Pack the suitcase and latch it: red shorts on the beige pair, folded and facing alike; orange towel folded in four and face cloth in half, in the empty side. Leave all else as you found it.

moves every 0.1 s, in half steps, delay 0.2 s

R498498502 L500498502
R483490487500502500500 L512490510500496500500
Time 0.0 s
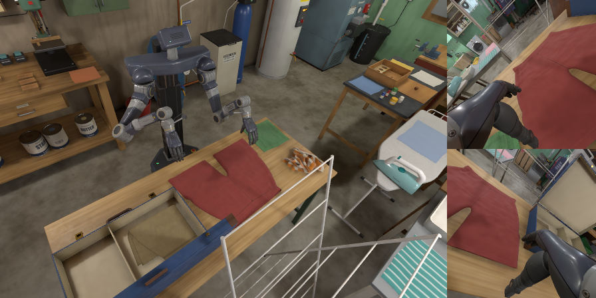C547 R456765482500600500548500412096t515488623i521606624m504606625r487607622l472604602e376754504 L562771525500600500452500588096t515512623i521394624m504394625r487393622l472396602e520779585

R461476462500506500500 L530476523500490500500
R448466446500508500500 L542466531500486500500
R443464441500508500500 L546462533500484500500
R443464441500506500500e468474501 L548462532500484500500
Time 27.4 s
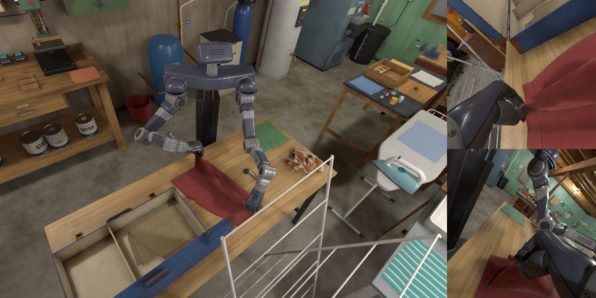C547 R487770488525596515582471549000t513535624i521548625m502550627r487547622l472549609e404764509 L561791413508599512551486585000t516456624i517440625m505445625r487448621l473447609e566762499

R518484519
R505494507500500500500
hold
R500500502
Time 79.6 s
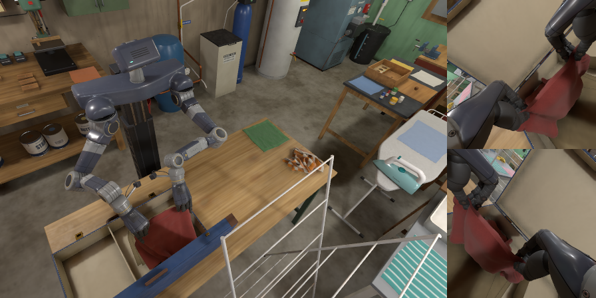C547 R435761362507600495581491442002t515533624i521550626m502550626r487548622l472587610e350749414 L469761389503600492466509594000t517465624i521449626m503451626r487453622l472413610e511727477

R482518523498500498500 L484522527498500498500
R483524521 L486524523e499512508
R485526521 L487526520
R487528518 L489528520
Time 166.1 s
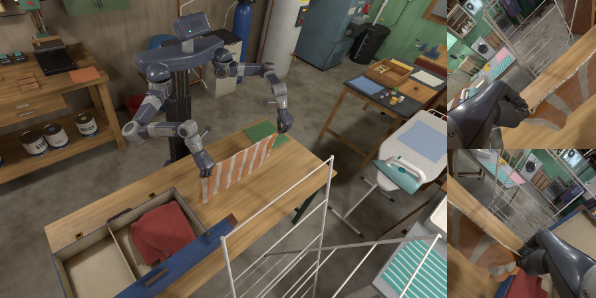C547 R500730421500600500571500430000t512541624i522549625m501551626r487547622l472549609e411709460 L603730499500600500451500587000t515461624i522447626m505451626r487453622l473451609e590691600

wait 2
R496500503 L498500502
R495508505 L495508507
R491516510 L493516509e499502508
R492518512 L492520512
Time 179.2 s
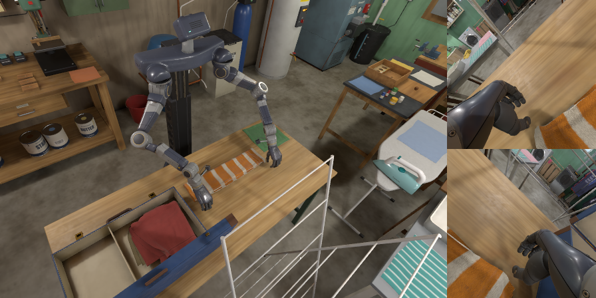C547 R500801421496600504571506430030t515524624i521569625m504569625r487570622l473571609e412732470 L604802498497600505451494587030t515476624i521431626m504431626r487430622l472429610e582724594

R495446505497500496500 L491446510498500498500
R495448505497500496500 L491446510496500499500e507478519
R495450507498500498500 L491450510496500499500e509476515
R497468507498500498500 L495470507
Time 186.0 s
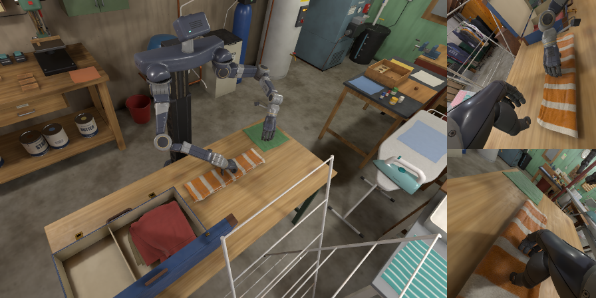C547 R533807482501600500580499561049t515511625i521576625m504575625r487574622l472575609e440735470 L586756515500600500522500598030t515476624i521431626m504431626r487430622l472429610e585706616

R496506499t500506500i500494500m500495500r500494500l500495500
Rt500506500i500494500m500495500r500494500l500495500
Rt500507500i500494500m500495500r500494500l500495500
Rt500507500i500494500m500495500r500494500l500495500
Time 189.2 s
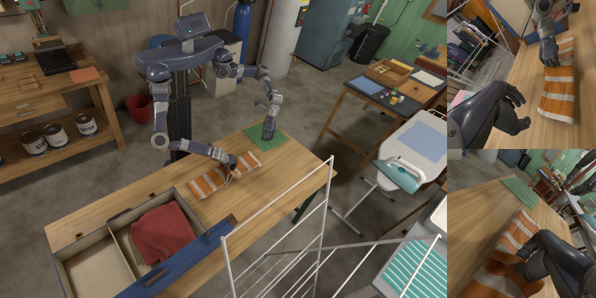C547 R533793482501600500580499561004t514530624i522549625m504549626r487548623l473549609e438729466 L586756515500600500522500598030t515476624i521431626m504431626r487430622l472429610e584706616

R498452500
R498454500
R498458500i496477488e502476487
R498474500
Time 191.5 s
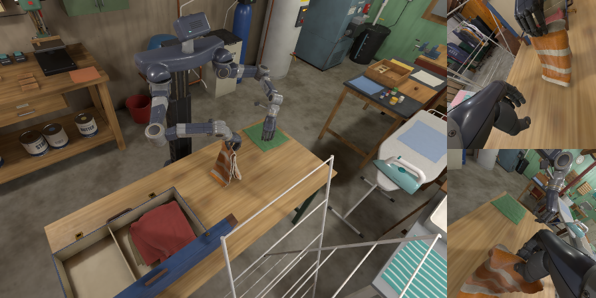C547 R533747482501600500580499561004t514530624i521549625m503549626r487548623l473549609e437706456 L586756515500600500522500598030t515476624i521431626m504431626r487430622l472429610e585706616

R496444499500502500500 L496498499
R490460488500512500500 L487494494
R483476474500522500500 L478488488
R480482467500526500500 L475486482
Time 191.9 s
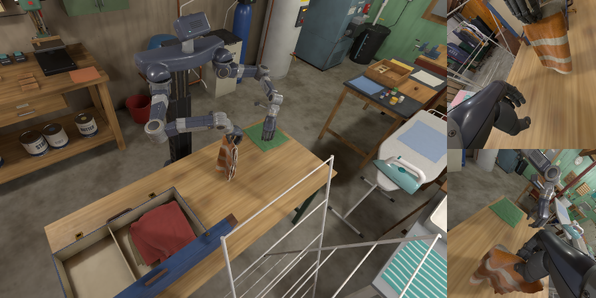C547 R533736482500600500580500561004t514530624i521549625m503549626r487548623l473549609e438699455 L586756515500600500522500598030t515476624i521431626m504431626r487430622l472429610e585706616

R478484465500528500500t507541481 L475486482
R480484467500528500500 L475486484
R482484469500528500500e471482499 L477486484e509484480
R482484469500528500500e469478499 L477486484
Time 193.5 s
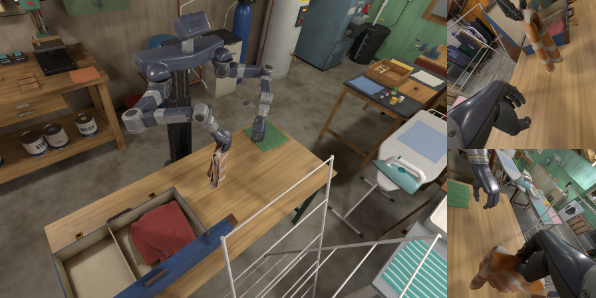C547 R518720454500600500599500483003t511531624i521549625m503549627r487548623l473549609e416685456 L567746500500600500522500598030t515476624i521431626m504431626r487430622l472429610e589698601

R481486471500528500500 L475490486e502492475
R480484469498528500500 L475488486
R482484469500526500500r501498499 L475488484
R482480469500526500500 L477484484
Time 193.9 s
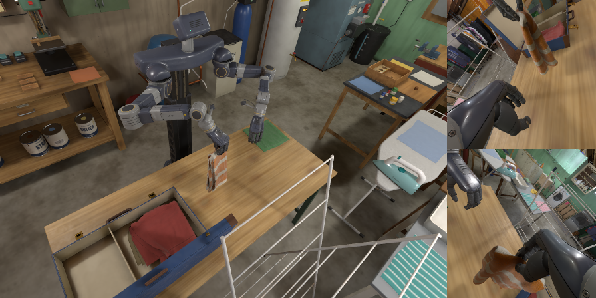C547 R515717446500600500593500463003t511531624i521549625m503550627r487549623l473549609e413681457 L562743496500600500522500598030t515476624i521431626m504431626r487430622l472429610e590695596

R483482470500528500500e500496500 L477486484
R483484470498528500500e506508497 L477486486
R483484470500528500500 L477488486
R482484469500528500500 L477488486
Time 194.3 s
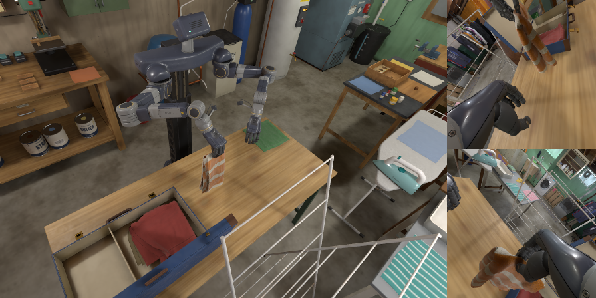C547 R511714439501600500583500444003t510531624i521549625m503550627r487549623l473549609e411679458 L557741492500600500522500598030t515476624i521431626m504431626r487430622l472429610e590693591

R482482469498528502500e508496499 L477486484
R481484471500528502500e511508496 L477486486
R483484472500526500500t510541480 L478488488
R491488485498516500500 L485492493
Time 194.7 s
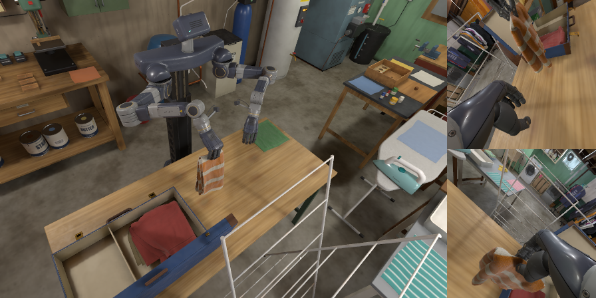C547 R507711432500600500570500428003t509531624i521548625m503550627r487549623l473549609e412678458 L552738488500600500522500598030t515476624i521431626m504431626r487430622l472429610e590691585

Rt511541481
R498498502
R498498502500500500500
hold
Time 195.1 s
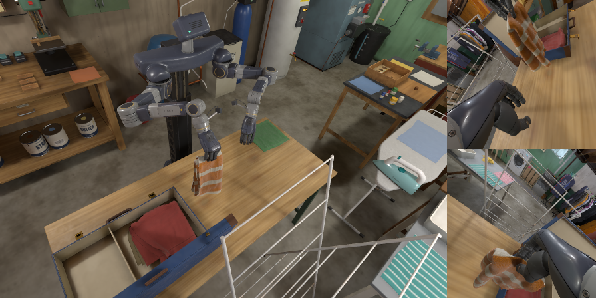C547 R505709428500600499560500420003t509531624i521548625m503550627r487549623l473549609e413678458 L549737486500600500522500598030t515476624i521431626m504431626r487430622l472429610e589690582

hold
hold
hold
hold
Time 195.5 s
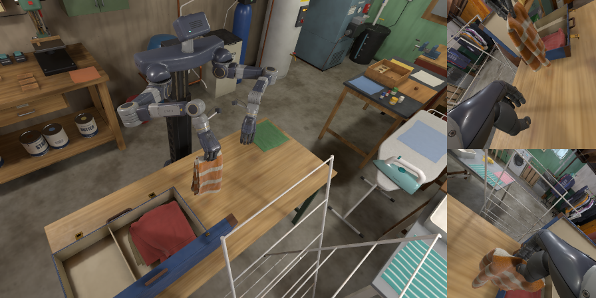C547 R505709427500600500560500420003t509531624i521548625m503550627r487549623l473549609e413678458 L549737486500600500522500598030t515476624i521431626m504431626r487430622l472429610e589690582

hold
hold
hold
hold
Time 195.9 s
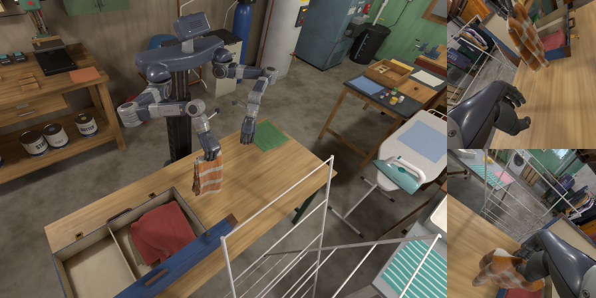C547 R505709428500600500560500420003t509531624i521548625m503550627r487549623l473549609e413678458 L549737486500600500522500598030t515476624i521431626m504431626r487430622l472429610e589690582

hold
hold
hold
hold
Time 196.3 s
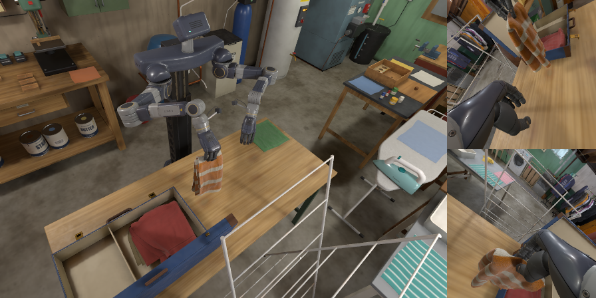C547 R505709427500600500560500420003t509531624i521548625m503550627r487549623l473549609e413678458 L549737486500600500522500598030t515476624i521431626m504431626r487430622l472429610e589690582

hold
hold
hold
hold
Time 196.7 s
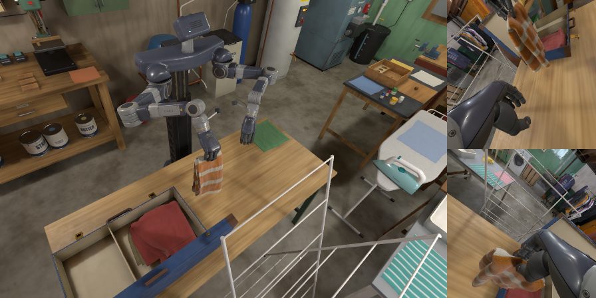C547 R505709428500600500560500420003t509531624i521548625m503550627r487549623l473549609e413678458 L549737486500600500522500598030t515476624i521431626m504431626r487430622l472429610e589690582

hold
hold
hold
hold
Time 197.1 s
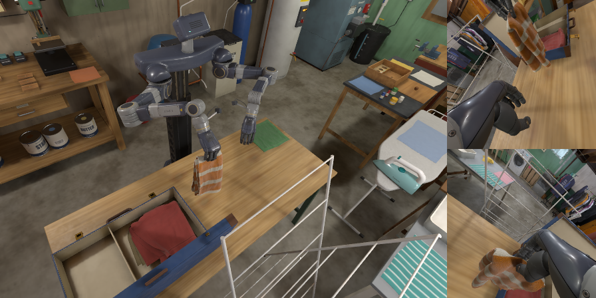C547 R505709428500600500560500420003t509531624i521548625m503550627r487549623l473549609e413678458 L549737486500600500522500598030t515476624i521431626m504431626r487430622l472429610e589690582

hold
hold
hold
hold
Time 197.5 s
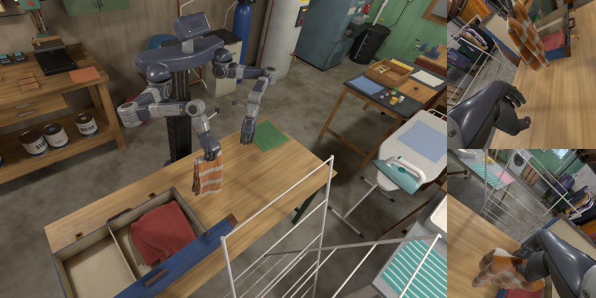C547 R505709428500600500560500420003t509531624i521548625m503550627r487549623l473549609e413678458 L549737486500600500522500598030t515476624i521431626m504431626r487430622l472429610e589690582

Re508512497
Re513528494 Le502492498
Re517542491
hold
hold
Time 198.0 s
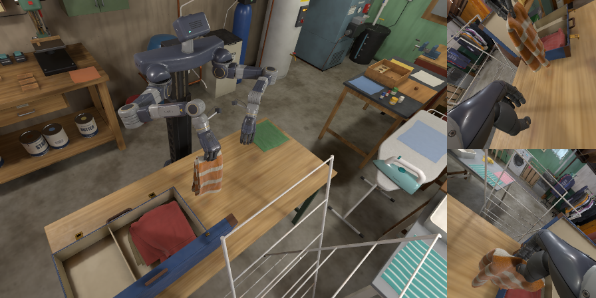C547 R505708428500600499560499420003t509531624i521548625m503550627r487549623l473549609e414681457 L549737486500600500522500598030t515476624i521431626m504431626r487430622l472429610e589689582

hold
hold
B500499500
B500495500
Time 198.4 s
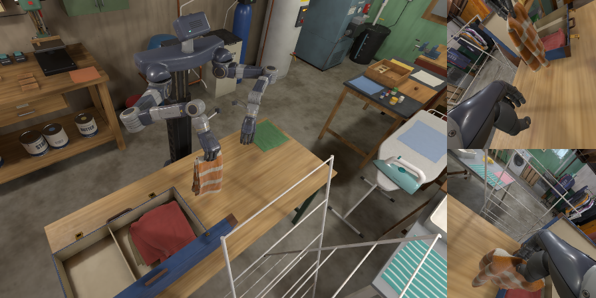C547 R505709427500600500560500420003t509531624i521548625m503550627r487549623l473549609e415684456 L549737486500600500522500598030t515476624i521431626m504431626r487430622l472429610e589689582

B501489500
R496500501 L496498501 B502482500
B503475500
B503469500
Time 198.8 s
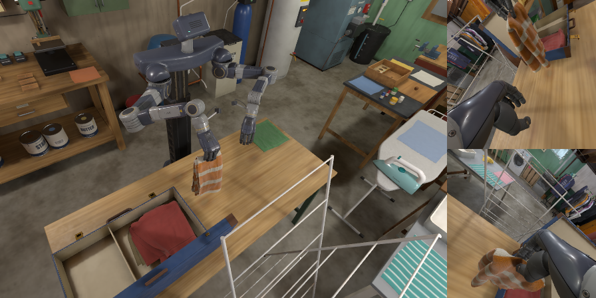C547 R504708427500600499560500420003t509531624i521548625m503550627r487549623l473549609e413684455 L548737485500600500522500598030t515476624i521431626m504431626r487430622l472429610e587689581

B503463501
B504458501
B505453500
B505449500
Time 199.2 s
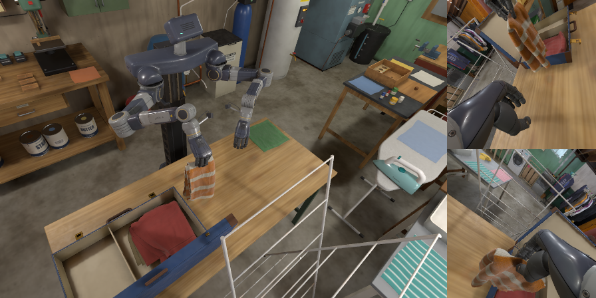C547 R494709417500600499560500420003t509531624i521548625m503550627r487549623l473549609e404684446 L538737476500600500522500598030t515476624i521431626m504431626r487430622l472429610e578689572

B505444500
B506441500
B506438500
B507436501
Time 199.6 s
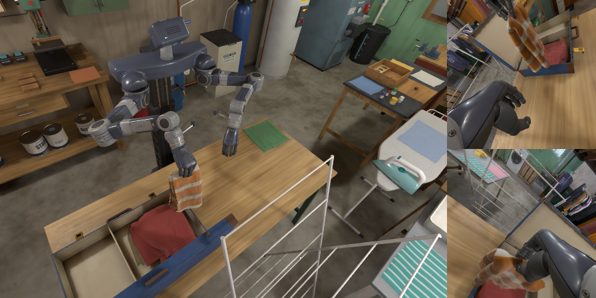C547 R478709402500600499560500420003t509531624i521548625m503550627r487549623l473549609e387684430 L522737461500600500522500598030t515476624i521431626m504431626r487430622l472429610e561689557

B507434501
B507433501
B506432500
B506432500
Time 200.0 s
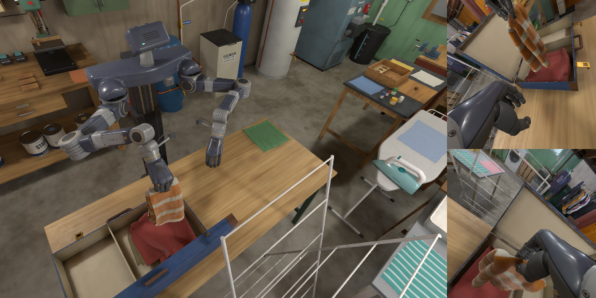C547 R460709385500600499561500420003t509531624i521548625m503550627r487549623l473549609e367684411 L504736444500600500522500598030t515476624i521431626m504431626r487430622l472429610e541689537

B506433500
B507435501
B507438501
B506441500
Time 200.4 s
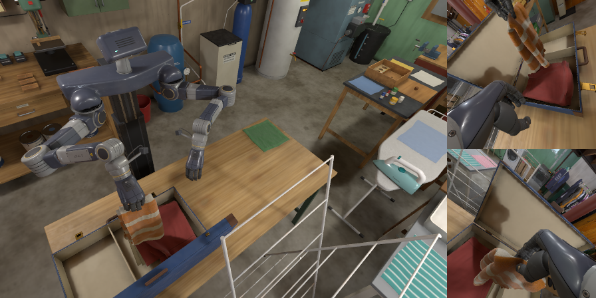C547 R435709362500600500561500420003t509531624i521548625m503550627r487549623l473549609e345684390 L479736421500600500522500598030t515476624i521431626m504431626r487430622l472429610e519689517

B505444500
R501496506500500500500 B505448500
B505452500
B504457500
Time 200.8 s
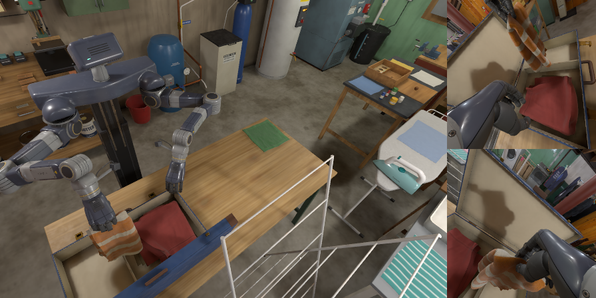C547 R418709345500600500561500421003t509531624i521548625m503550627r487549623l473549609e326684372 L462737404500600500522500598030t515476624i521431626m504431626r487430622l472429610e500689499

B503463501
B503469501
B503474500
B502481500
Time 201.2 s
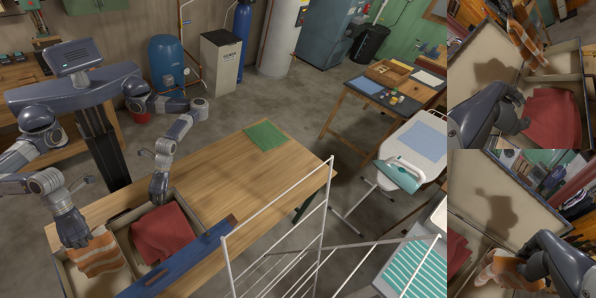C547 R403709331500600500561500421003t509531624i521548625m503550627r487549623l473549609e312684359 L447736390500600500522500598030t515476624i521431626m504431626r487430622l472429610e485689486

B501488500
B501494500
hold
hold
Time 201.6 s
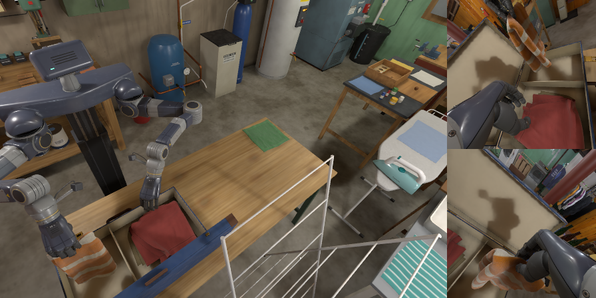C547 R396709324500600500561500421003t509531624i521548625m503550627r487549623l473549609e306684352 L439737383500600500521500598030t515476624i521431626m504431626r487430622l472429610e479689480

hold
hold
hold
hold
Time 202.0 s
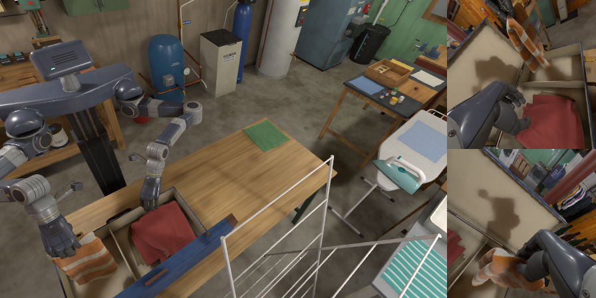C547 R396709324500600500561500421003t509531624i521548625m503550627r487549623l473549609e305684352 L440737383500600500521500598030t515476624i521431626m504431626r487430622l472429610e479689479

hold
hold
hold
hold
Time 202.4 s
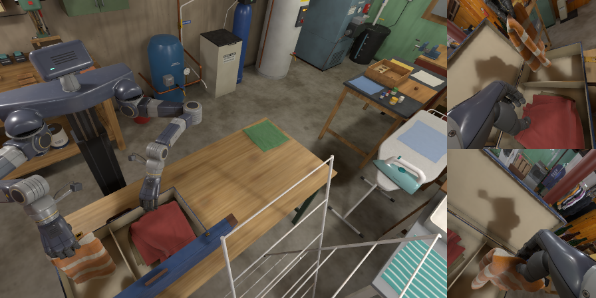C547 R396709324500600500561500421003t509531624i521548625m503550627r487549623l473549609e305684352 L439736383500600500521500598030t515476624i521431626m504431626r487430622l472429610e479689479

hold
hold
hold
hold
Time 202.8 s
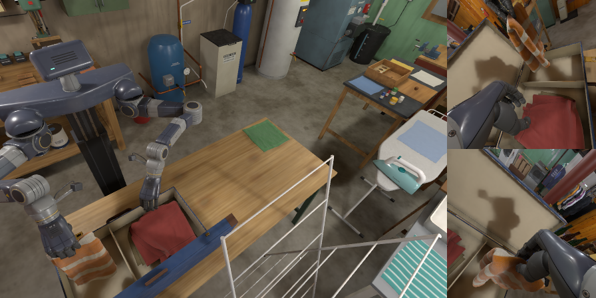C547 R396709324500600500561500421003t509531624i521548625m503550627r487549623l473549609e305684352 L439736383500600500521500598030t515476624i521431626m504431626r487430622l472429610e479689479

hold
hold
hold
hold
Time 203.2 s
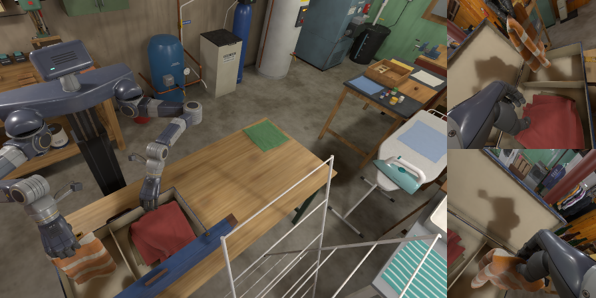C547 R396709324500600500561500421003t509531624i521548625m503550627r487549623l473549609e305684352 L439736383500600500521500598030t515476624i521431626m504431626r487430622l472429610e479689479

hold
hold
hold
R505508493
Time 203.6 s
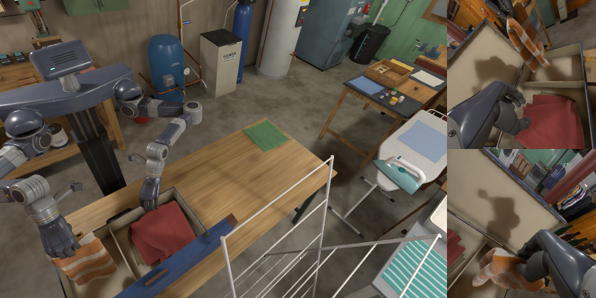C547 R396709324500600500561500421003t509531624i521548625m503550627r487549623l473549609e305684352 L439736383500600500521500598030t515476624i521431626m504431626r487430622l472429610e479689479

R509518482
R510522476
R510520476
R510520478
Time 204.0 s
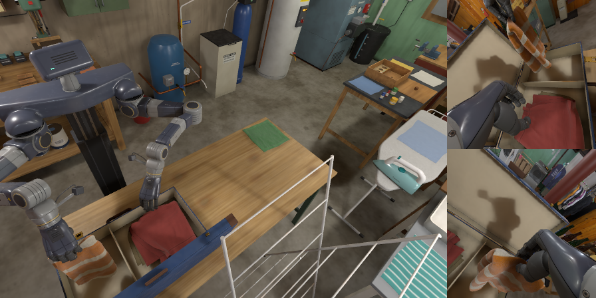C547 R397711322500600500561500421003t509531624i521548625m503550627r487549623l473549609e306686352 L439736383500600500521500598030t515476624i521431626m504431626r487430622l472429610e479689479

R508520478
R508520478
R510520478500502500500
R510522478
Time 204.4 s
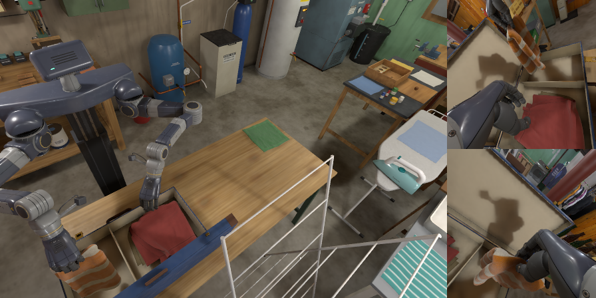C547 R400716315500600500561500421003t509531624i521548625m503550627r487549623l473549609e309689351 L439736383500600500521500598030t515476624i521431626m504431626r487430622l472429610e479689479

R510522478
R508522486e512504498
R505526493
R503526495
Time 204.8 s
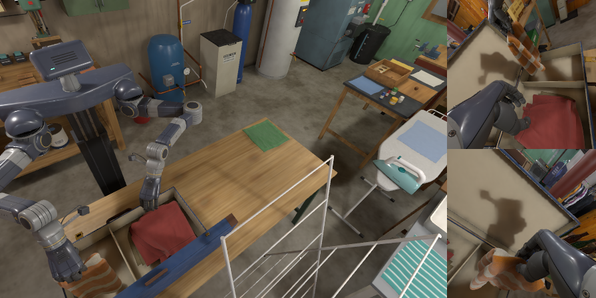C547 R402722310500600500560500420003t509531624i521548625m503550627r487549623l473549609e312691351 L439737383500600500521500598030t515476624i521431626m504431626r487430622l472429610e479689479

R504526497
R504528497
R503528495
R503528495
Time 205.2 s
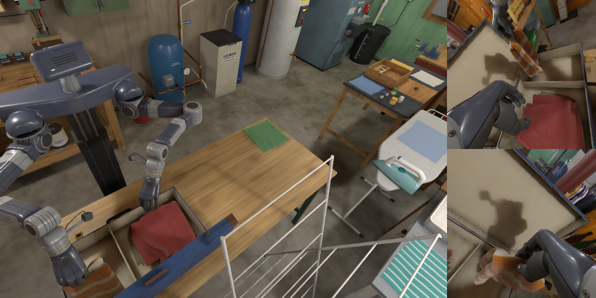C547 R403728309500600500561500420003t509531624i521548625m503550627r487549623l473549609e313694351 L439736383500600500521500598030t515476624i521431626m504431626r487430622l472429610e479689479

R505524493
R510516488
R515508481
R517502479e526496500
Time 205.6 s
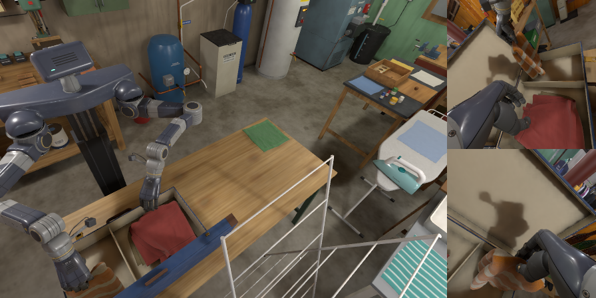C547 R404733307500600500560500420003t509531624i521548625m503550627r487549623l473549609e314697351 L439736383500600500521500598030t515476624i521431626m504431626r487430622l472429610e479689479

R519500479e528492499
R519502479e530494499
R517504479
R518500477
